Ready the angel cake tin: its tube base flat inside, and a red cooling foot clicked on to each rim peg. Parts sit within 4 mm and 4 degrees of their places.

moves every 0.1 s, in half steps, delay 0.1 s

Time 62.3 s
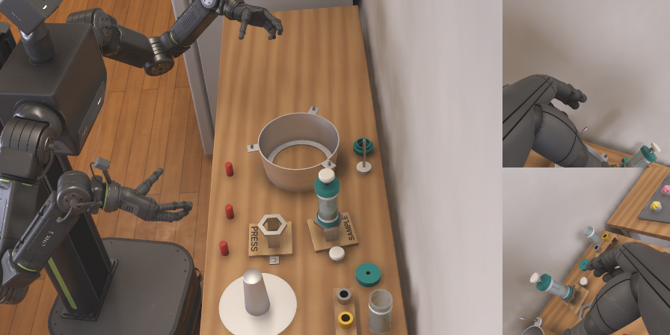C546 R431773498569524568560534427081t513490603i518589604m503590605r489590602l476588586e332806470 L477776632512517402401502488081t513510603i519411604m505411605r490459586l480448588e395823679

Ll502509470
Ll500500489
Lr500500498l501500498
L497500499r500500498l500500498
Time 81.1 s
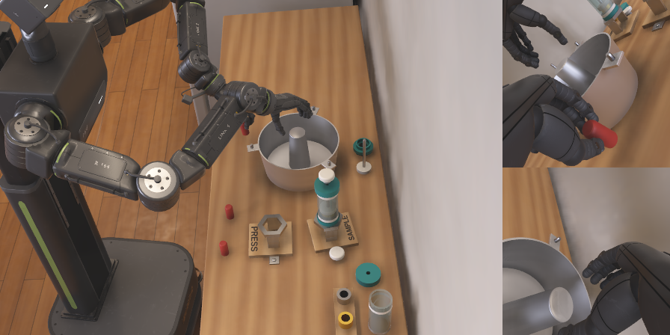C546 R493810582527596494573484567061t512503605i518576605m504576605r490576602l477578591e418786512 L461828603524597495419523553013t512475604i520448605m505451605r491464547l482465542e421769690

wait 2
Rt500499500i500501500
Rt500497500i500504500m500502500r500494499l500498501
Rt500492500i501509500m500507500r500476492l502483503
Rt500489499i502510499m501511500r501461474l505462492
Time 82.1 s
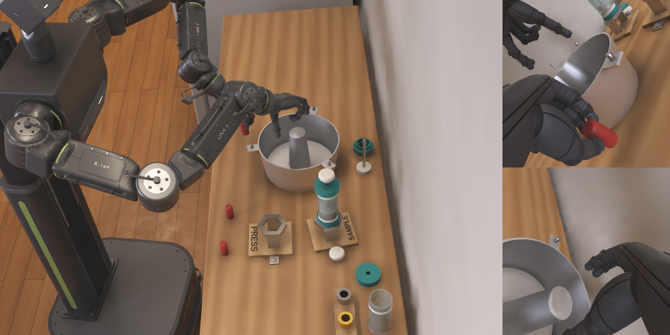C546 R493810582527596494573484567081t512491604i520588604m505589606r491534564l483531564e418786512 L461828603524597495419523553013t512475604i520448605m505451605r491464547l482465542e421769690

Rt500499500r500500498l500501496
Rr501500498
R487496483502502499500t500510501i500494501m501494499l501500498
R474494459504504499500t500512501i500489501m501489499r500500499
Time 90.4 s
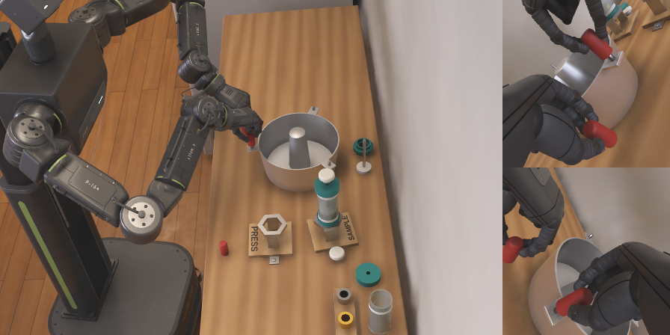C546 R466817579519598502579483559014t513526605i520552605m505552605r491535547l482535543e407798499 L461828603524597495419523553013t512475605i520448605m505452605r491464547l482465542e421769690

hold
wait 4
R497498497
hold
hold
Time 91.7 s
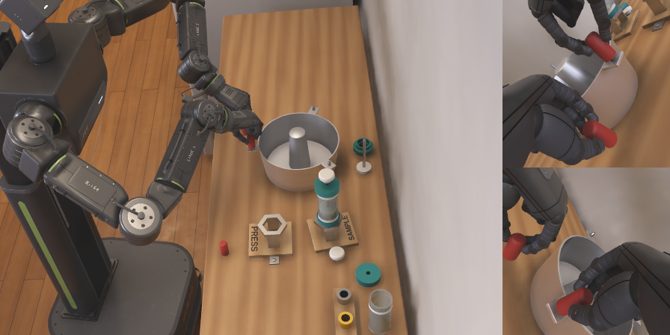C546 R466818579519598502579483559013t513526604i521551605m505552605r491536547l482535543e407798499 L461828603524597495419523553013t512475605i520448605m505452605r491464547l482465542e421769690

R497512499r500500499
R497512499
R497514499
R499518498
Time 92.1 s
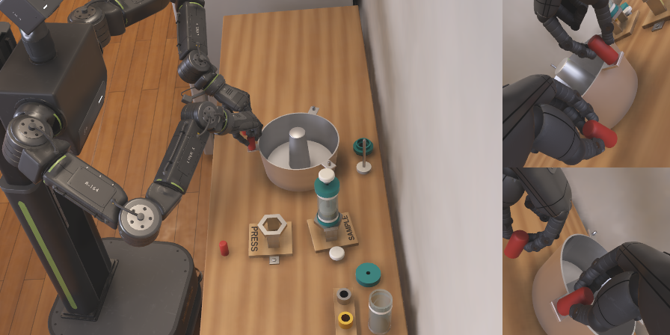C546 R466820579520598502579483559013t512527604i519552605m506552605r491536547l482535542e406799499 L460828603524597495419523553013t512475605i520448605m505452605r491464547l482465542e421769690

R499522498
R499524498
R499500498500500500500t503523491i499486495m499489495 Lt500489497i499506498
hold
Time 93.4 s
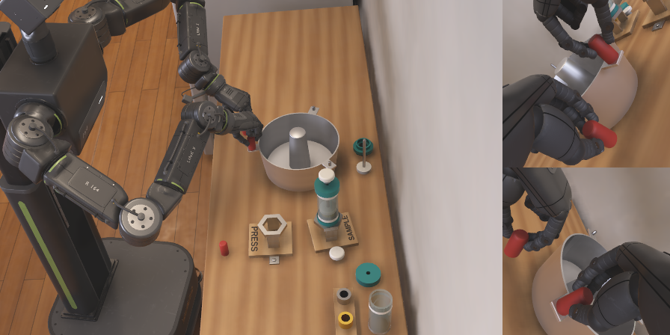C546 R466819579520598502579483559012t512527604i521551605m506552605r491536547l482535542e407799499 L461829603524597495419523553013t512475605i520448605m505452605r491464547l482465542e421769690

hold
hold
R496498500t501512496i498494498m500495498
R496500500t501500500i500499500m500499500
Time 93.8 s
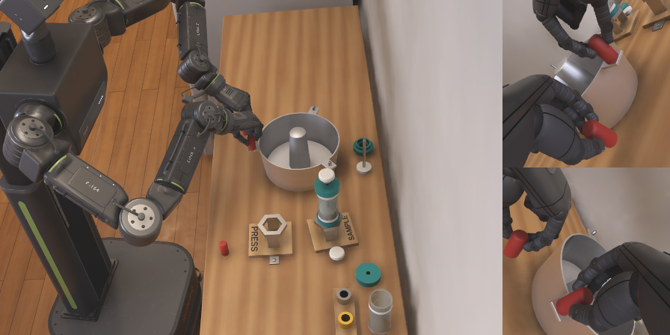C546 R466819579520598502579483560013t512526604i521551605m506552605r491536547l482535542e407799499 L461828603524597495419523553013t512475605i520448605m505452605r491464547l482465542e421769690

Rt500499500i500501500m500501500 Li499507498
Rt500499500i500502500m500502500 Lt501488497
Rt500499500i500502500m500502500
Rt500498500i500502500m500503500 Lt502488496
Rt500494500i500507500m500507500r500499503l500499502
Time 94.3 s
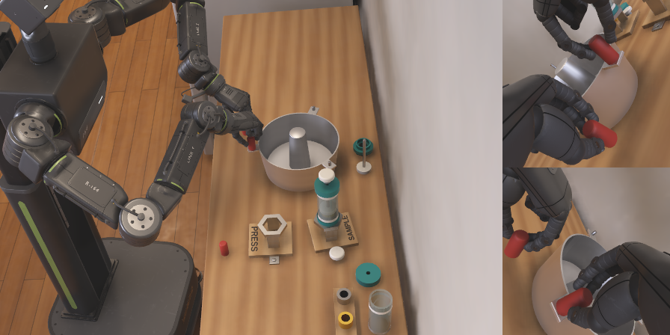C546 R466819579520598502579483560018t512524605i521554606m506554606r491536547l482535542e407799499 L461828603524597495419523553012t512475605i520448605m505452605r491464547l482465542e421769690

Ri499507500l500498504 Lt502488496
R499494498t500499500i499502500m500501500r500499506l500499503 L500494500i498508497
R499470498t500496500i499504500m500504500l501499505 L511474507500498500500t501487496
R500444494t500493500i499507500m499507500e516458492 L525450514500496500500
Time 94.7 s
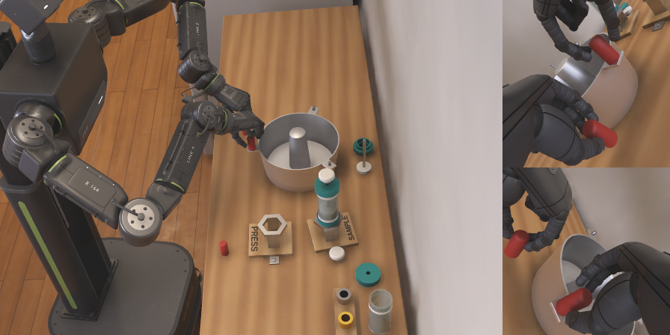C546 R466819579520598502579483560028t512519605i521559606m506560606r491534552l482533546e407799499 L461828603524597495419523553012t513475604i520448605m505452605r491464547l482465542e421769690

R493428475502504499500r500500502e513432467 L543428522500494500500
R483430451501506497500e500420442 L557420527500492500500
R472448421503510497500r500500501l500500501e469442420 L578428526500490500500
R465468398502512495500e445466412 L594444522502488499500
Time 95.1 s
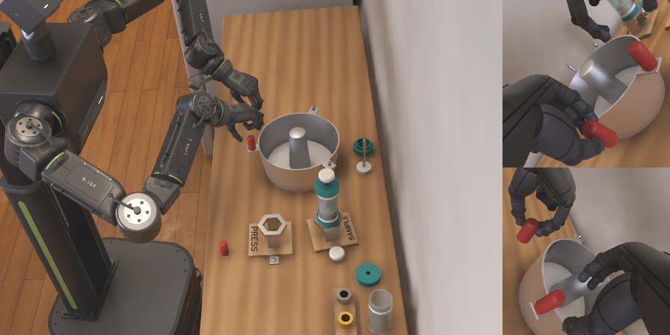C546 R465808574521598502580482558042t512512605i520566606m505567606r492534554l482533549e408790494 L469817607523597496417522550012t512475604i519448605m505452605r491464547l482465542e419764692

R462482384502514495500r500499501 L609462516502488499500
R461488380502514495500 L616472514501488497500
R462492384502514495500 L617476509499488498500
R463492390502514495500 L610478508499488498500e538486453
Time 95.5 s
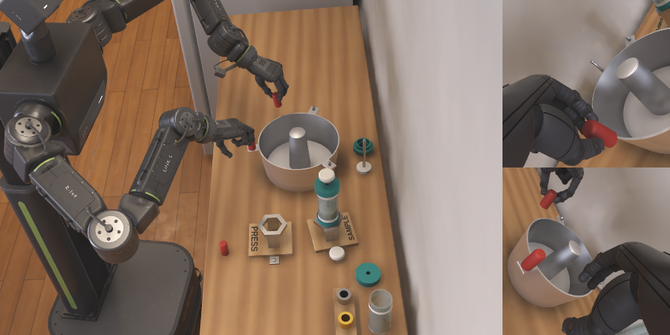C546 R460805556524597502583478551042t512512605i520567606m505567606r492534555l482533550e398785479 L487811610524597498413522545012t512475604i519448605m505452605r491464547l482465542e422759690

R467492401500512496500 L600484505501490497500
R469492413500512496500 L587494503501492497500
R474494426500510496500 L567510502
R479496439501508497500 L546524502
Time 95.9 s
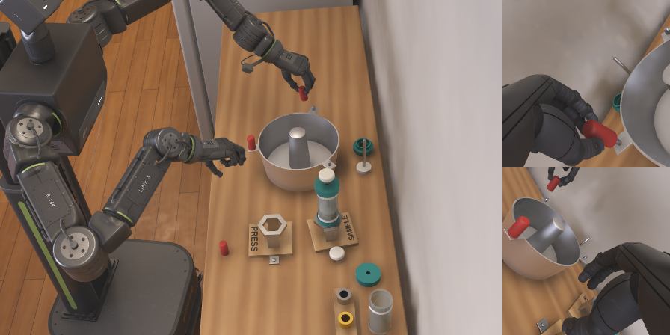C546 R454804538528596501586475544042t512512605i520567606m505567606r492533555l482533550e380783466 L505809611524597499411522540012t512475604i519448605m505452605r491464547l482465542e429758681

R486496463 L524522502
hold
R496498495 L500504500500498500500
L498502501
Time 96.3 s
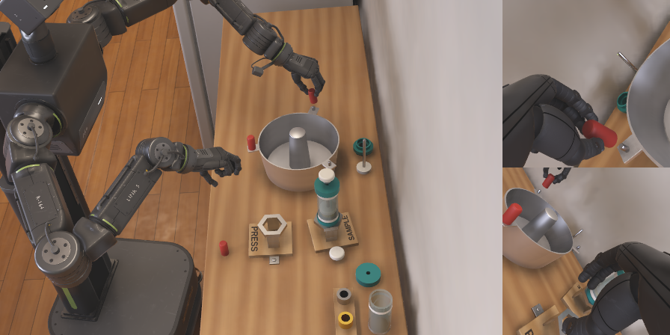C546 R452803533528596501587474542042t512512605i520567606m505567606r492533555l482533550e375781464 L508812611524597500411522539012t512475604i519448605m505452605r491464547l482465542e430759679

hold
hold
L498500501501500502500
L500500500500500506500
L502502499500500511500
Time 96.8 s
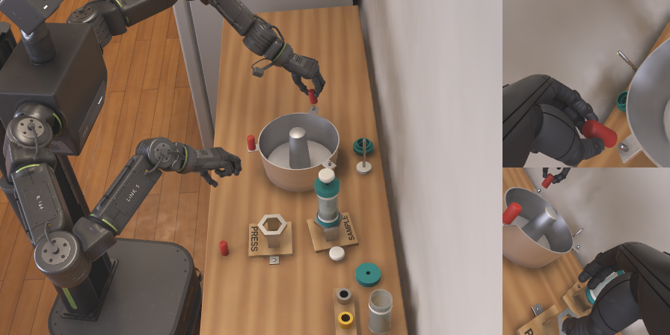C546 R453803533528596501587474542042t512512605i520567606m505567606r492533555l482533550e375781464 L508812611523597500410521539012t512475604i519448605m505452605r491464547l482465542e430759679

L503502501501500513500
L503502501501500513500
L501502502501500513500
L500502500501500513500
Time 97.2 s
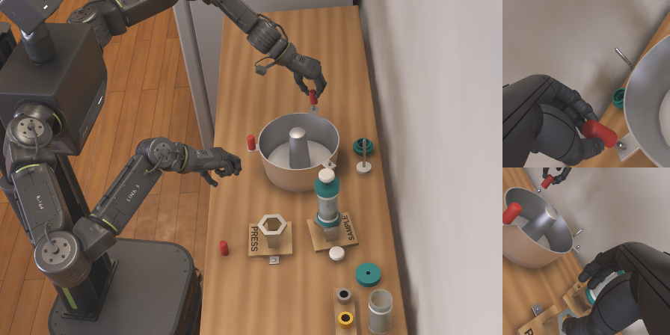C546 R453803533528596501587474542042t512512605i520567606m505567606r492533555l482533550e375781464 L509813611516599500409515539012t512475604i519448605m505452605r491464547l482465542e432758677

L500502500500500511500
L500500500501500508500
hold
hold
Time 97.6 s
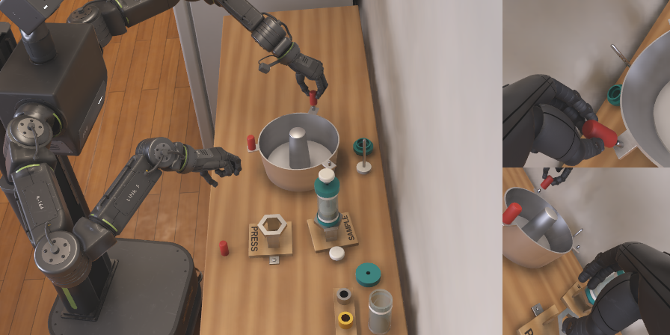C546 R453803533528596501587474542042t512512605i520567606m505567606r492533555l482533550e375781464 L509814611511599500408510539012t512475604i519448605m505452605r491464547l482465542e432758676

hold
L498500501
L498504501e502496495
L498508501
L498510501
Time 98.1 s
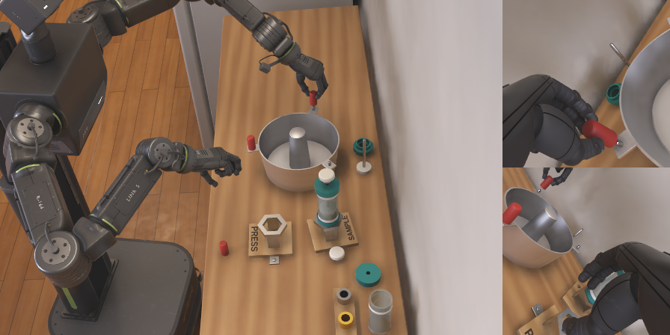C546 R453803533528596501587474542042t512512605i520567606m505567606r492533555l482533550e375781464 L509814611510600501408509539012t512475604i519448605m505452605r491464547l482465542e433758675

L496510501
L496512501
L498512501
L498512501
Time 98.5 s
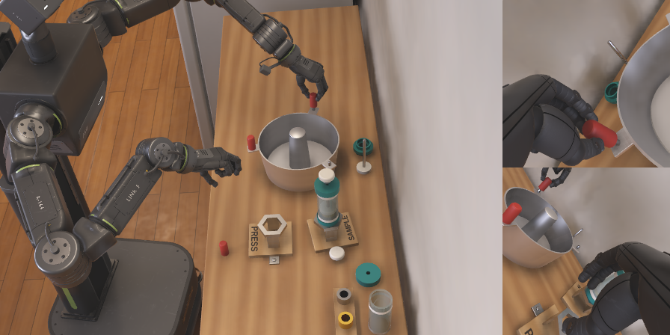C546 R453803533528596501587474542042t512512605i520567606m505567606r492533555l482533550e375781464 L509816612510600501408509539012t512475604i519448605m505452605r491464547l482465542e433758675

L498510501t500487496
hold
hold
hold
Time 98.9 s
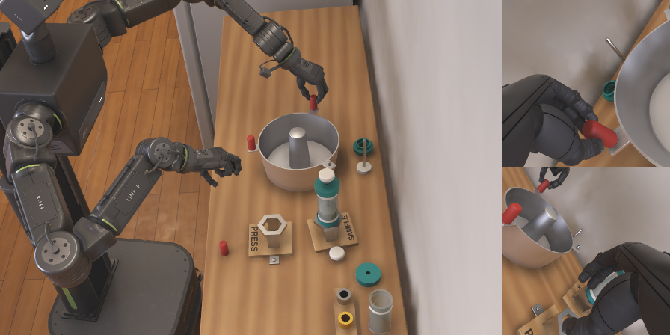C546 R453803533528596501587474542042t512512605i520567606m505567606r492533555l482533550e375781464 L509818612510600501408509539012t512475604i519448605m505451605r491464547l482465542e433759675

L498500501
hold
hold
L498502501t502481494i499510497m500508497
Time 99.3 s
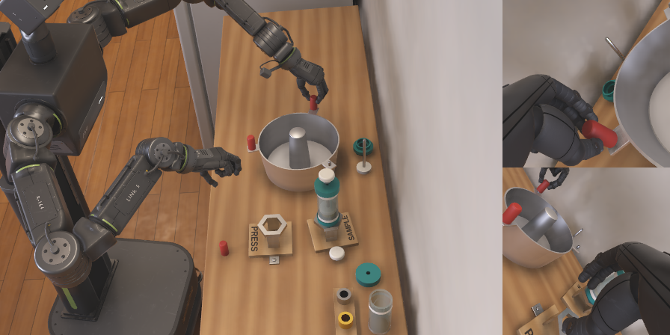C546 R453803533528596501587474542042t512512605i520567606m505567606r492533555l482533550e375781464 L509818612510600501408509539012t512475604i519448605m505451605r491464547l482465542e433759675

L498506501t503477491i498512495m500510495
L498510501i498513495
L498512501t503477491
L498512501
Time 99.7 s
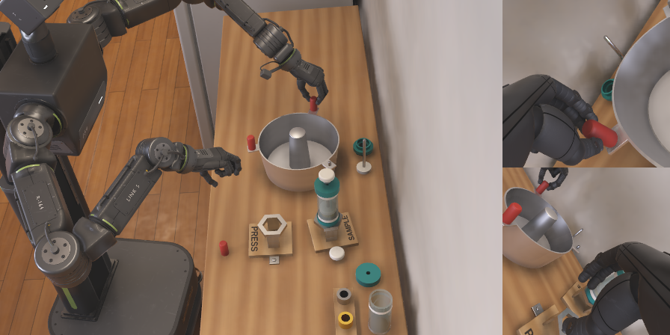C546 R453803533528596501587474542042t512512605i520567606m505567606r492533555l482533550e375781464 L509819612510600501408509539011t512474604i519448605m505452605r491464547l482465542e433760675

L498514501
L498518501
L498522501
L498524501
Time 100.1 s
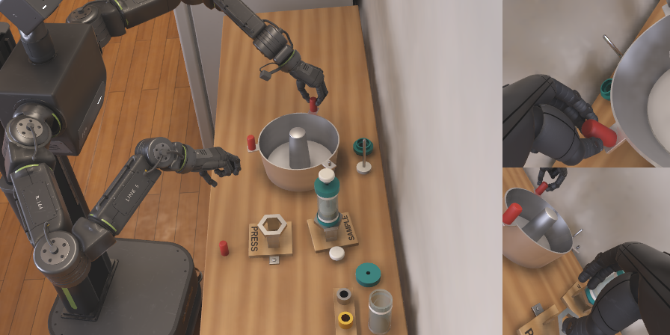C546 R452803533528596501587474542042t512512605i520567606m505567606r492533555l482533550e375781464 L509820612510599500408509539011t512474604i519448605m505452604r491464547l482465542e433760674

L500500500500500500500
Li499511496m499510495
hold
hold
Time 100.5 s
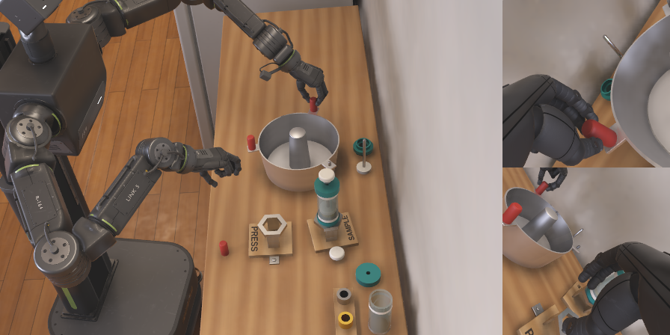C546 R453803533528596501587474542042t512512605i520567606m505567606r492533555l482533550e375781464 L509820612510599500408509539010t512474604i520449605m504453604r491464547l482465542e433761675

L498502501
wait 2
L498498501
L498494501
hold
L498494501
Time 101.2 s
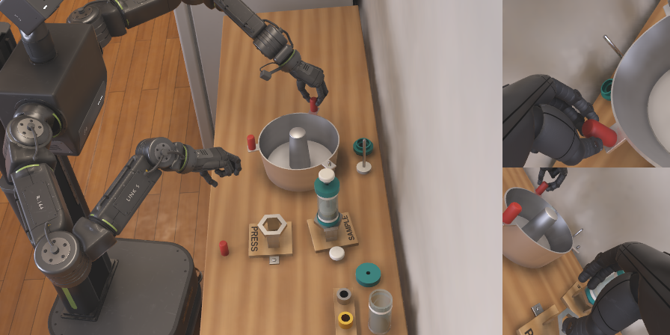C546 R453803533528596501587474542042t512512605i520567606m505567606r492533555l482533550e375781464 L509820612510599500408509539010t512474604i520448605m504453604r491464547l482465542e433760675

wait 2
Lt502487496i498507498m500505498
L497498499t500499500i500501500m500501500
Lt500501500i500499500m500499500
Lt500501500i500499500m500499500
Lt500501499i500498499m500498499
Lt500502500i500498500m500497500
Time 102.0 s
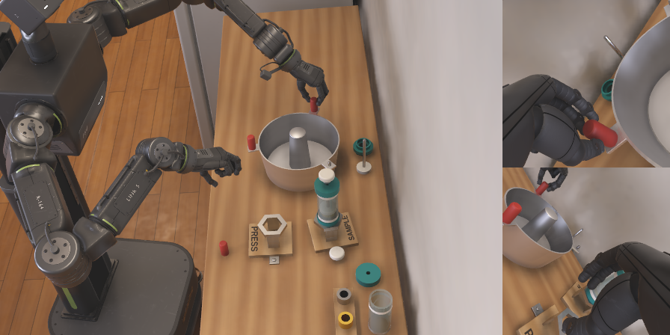C546 R453803533528596501587474542042t512512605i520567606m505567606r492533555l482533550e375781464 L509819612510599500408510539015t512476604i521446605m504451605r491464547l482465542e433760675

Lt500507500i500493500m500489500r500500501l500500501
Lt501506500m501489500r500502505l500502504
R497504497 L496492501t501501500i499498500m501495500r500501503l500501503
R494520483500504500500 L496468501499500503500t501504500i499495500m501494500r500501505l501501505
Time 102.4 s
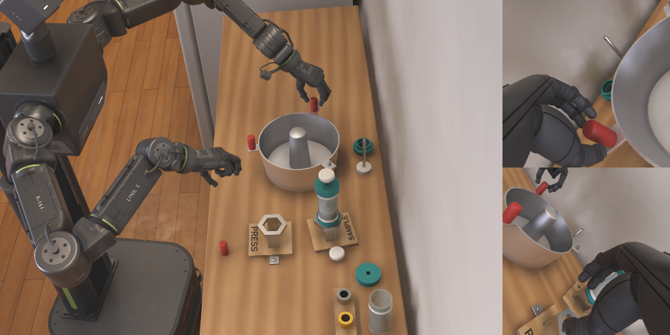C546 R453803533528596501587474542042t512512605i520567606m505567606r492533555l482533550e375781464 L509819611510599500408509539029t512482604i520440605m505441604r491465551l481467545e433760675

R487538466500510500500 L491440505500502500500t500506500i500494500m500493500r500501504
R482558451500516500500 L472418511499504498500i500494500m500493500l501501503
R478570442499520498500 L446414521500506494500t500504500e462462551
R477576438497524499500 L417422534499508487500r500500501l500500501
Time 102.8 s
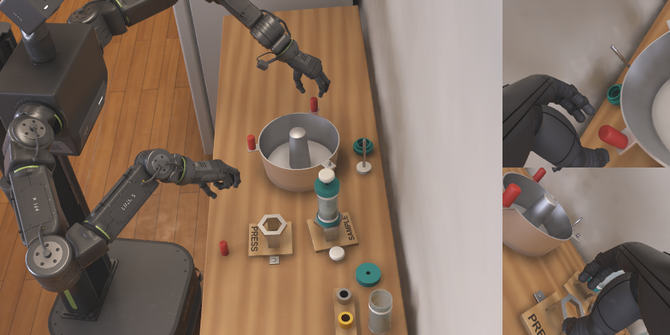C546 R451812526528596499590474536042t512512605i520567606m505567606r492533555l482533550e367782461 L506808613511599500409510541041t512487604i520434605m505434605r491466555l482468549e430756679

R478576442497524499500 L397434543501510485500
R480572448497518499500 L385444548500512483500
R484566457 L385450546500512483500
R487560466500506500500 L394456542499510485500
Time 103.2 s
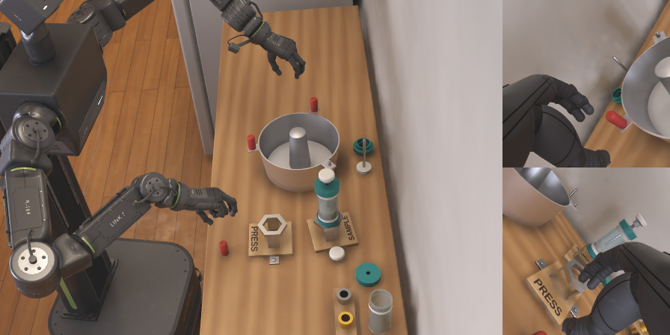C546 R447824517529596495593474526042t512512605i520567606m505567606r492533555l482533550e359784460 L489798620521598499413519546042t512488604i520434605m505433605r491466555l482467550e417754694

R491550476 L405460536499510487500
R492534486 L420466531500508489500
L435474525501506491500
L459484516500504496500
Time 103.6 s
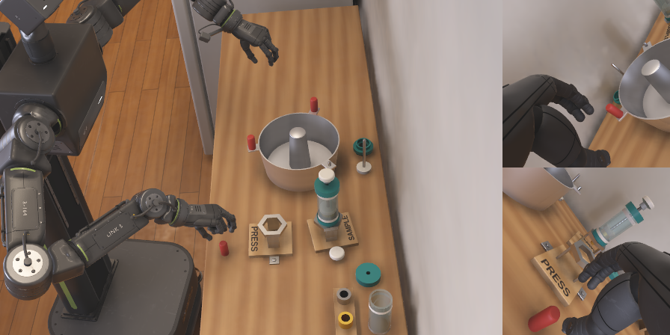C546 R446831514528596495593474524042t512512605i520567606m505567606r492533555l482533550e357784460 L476792625528596498417525549042t512488604i520434605m505433605r491466555l482467550e407757702

L478492509
hold
hold
hold
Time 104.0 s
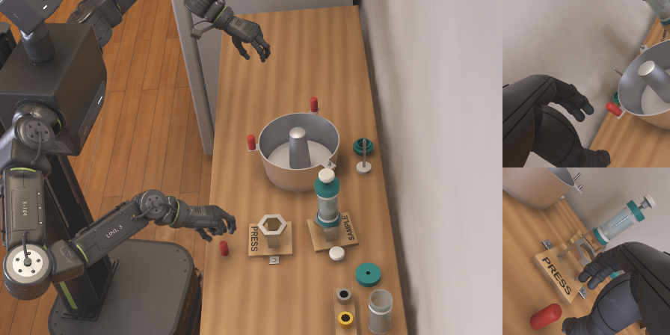C546 R446831514528596495593474524042t512512605i520567606m505567606r492533555l482533550e357784460 L473791626529596497418526551042t512488604i520434605m505433605r491466555l482467550e402758705

hold
R498498501
hold
R501498502 L499498503
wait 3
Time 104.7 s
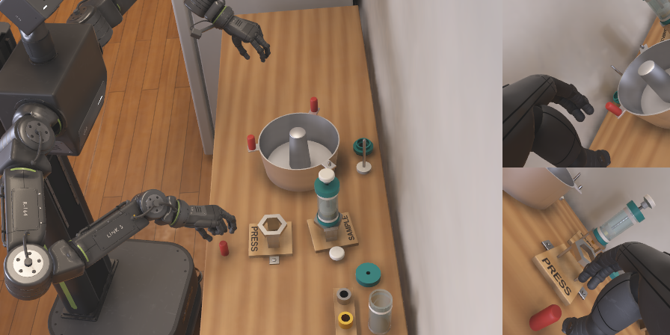C546 R447831514528596495593474524042t512512605i520567606m505567606r492533555l482533550e357785460 L473791627529596497418526551042t512488604i520434605m505433605r491466555l482467550e402758705

R498502501t500501500i500499500m500499500
R498518501t501504500i500498500m500498500
R496536500t501511499i500495499m500495499r500501498l500501498
R497548499t500504500i500495500m500495500r500501500l500501500
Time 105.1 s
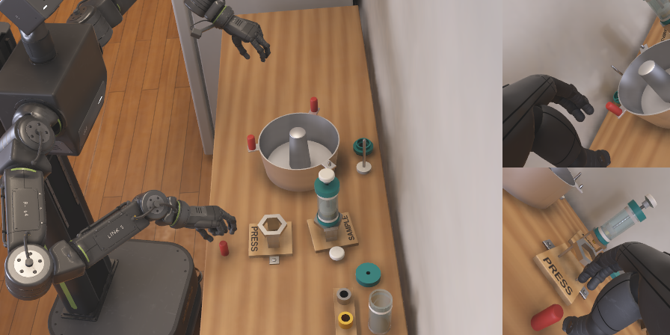C546 R447833514528596495593474525035t513516604i520564605m505565605r492534555l482533549e357786460 L473791627529596497418526551042t512488604i520434605m505433605r491466555l482467550e402758705

R497554499t500505499i500496499m500496499
R497548499t501512497i499492499m500493498r500500499l500500499
R496542501t500499500i500499500m500499500r500499500l500499500
R496526501
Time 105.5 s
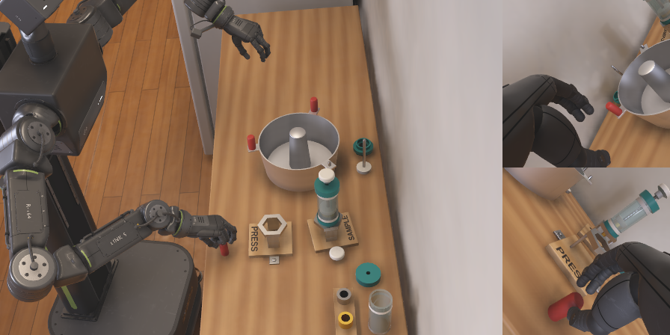C546 R447841514528596495593474524020t513525603i519557605m505558604r492534554l482533549e357789461 L473791627529596497418526551042t512488604i520434605m505433605r491466555l482467550e402758705

Rr500500501
Ri500502500
hold
hold
R502498499t500505500i500496500m500496500
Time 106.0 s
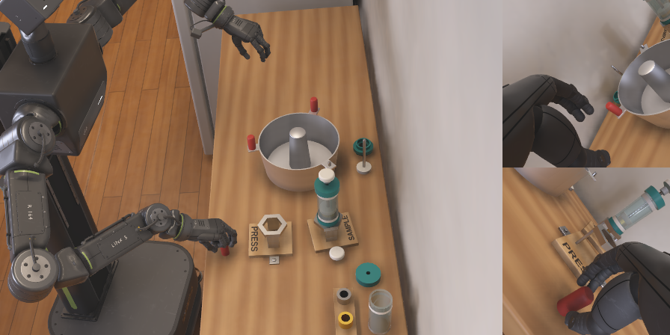C546 R446843514528596495593474524030t513518604i520561605m505560605r492534555l482532550e357790462 L473791627529596497418526551042t512488604i520434605m505433605r491466555l482467550e402758705

R504498499
Ri500496500m500495500
Rt500504500i500496500m500495500
Ri500496500m500495500
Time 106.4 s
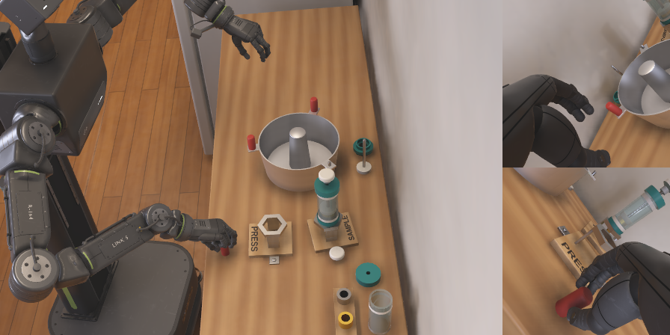C546 R447843514528596495593474524019t513524604i520556605m505555605r492534555l482532550e357790462 L473791627529596497418526551042t512488604i520434605m505433605r491466555l482467550e402758705

Rt500503500i500496500m500495500
Rt500498500i500495500m501500500
Rt500504499i500499499m500499499
Rt501510497i500498499m500497498r500500498l501501499
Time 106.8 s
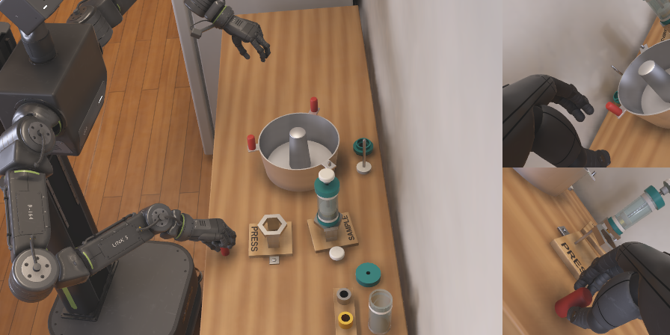C546 R447843514528596495593474524017t513523605i520552606m505552605r492534555l482532550e357790462 L473791627529596497418526551042t512488604i520434605m505433605r491466555l482467550e402758705

Rt501512497i499498499m500496498l501501498
Rt501508498r500500497
R498500501i499496499l500500498
Rr500500498l500500498
Rt500508498r500500498
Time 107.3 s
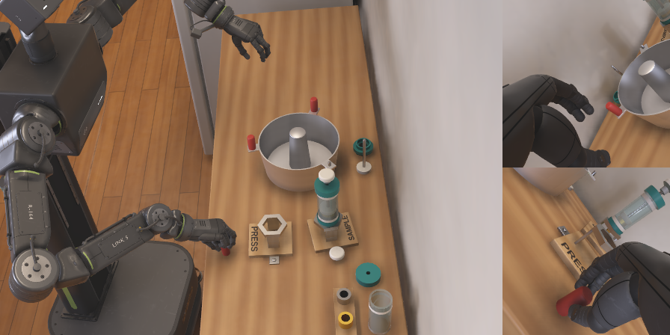C546 R447843514528596495593474524015t513526604i519554605m505552605r492534552l482533547e357790462 L473791627529596497418526551042t512488604i520434605m505433605r491466555l482467550e402758705

Rm500496499r500500498l500500498
Ri500495499r500500498
R497500499t501509498r500500498l500501498
Rm499495498r500501498
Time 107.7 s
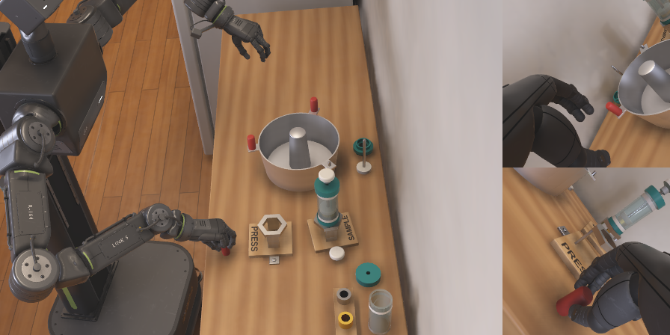C546 R447843514528596495593474524014t513526604i520553605m506552605r492534549l482534545e357790462 L473791627529596497418526551042t512488604i520434605m505433605r491466555l482467550e402758705

hold
Rt501509497r500501499l500501499
Ri499495498m500495498r500501499
hold
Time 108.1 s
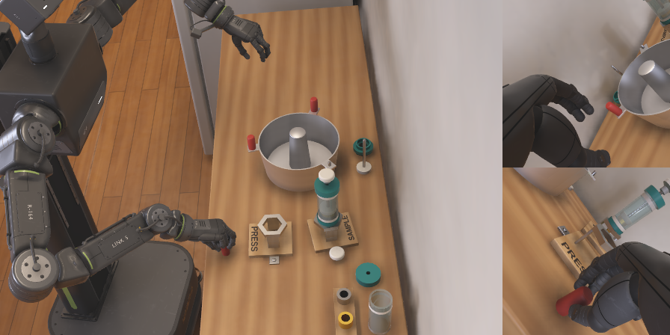C546 R447843513528596495593474524014t513526604i520553605m505552605r492535548l482535543e357790462 L473791627529596497418526551042t512488604i520434605m505433605r491466555l482467550e402758705

hold
R500472504
R502446510
R522428530500498500500e535486502
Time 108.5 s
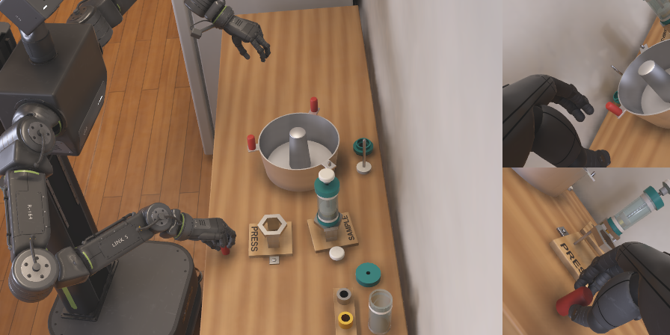C546 R447840514528596495593474524014t513526604i520553605m505552605r492535547l482535543e358789461 L473791627529596497418526551042t512488604i520434605m505433605r491466555l482467550e402758705

R543426552498494501500
R565432569498492501500
R579440579498492501500
R586446581501492502500
